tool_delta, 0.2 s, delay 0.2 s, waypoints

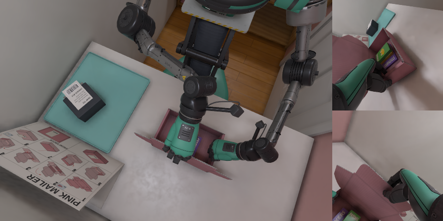R 42 623 56, -10 98 -18, -28 -20 -94, 0, tips 16 40 124, 20 53 126, 4 52 125, -13 50 122, -28 51 109. L 192 843 72, -9 97 -24, 93 -1 -37, 0, tips 15 -41 123, 16 -60 125, 6 -44 71, -10 -40 64, -21 -39 58. Base. Camera 1696, -1 96 29, 100 1 0

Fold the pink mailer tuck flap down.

R501494503460494500500t503527486i499482492m501493496r501495497l500499500 L502501503500500501500t504472486i505527487m500500495r500500496l501500498 B500500500
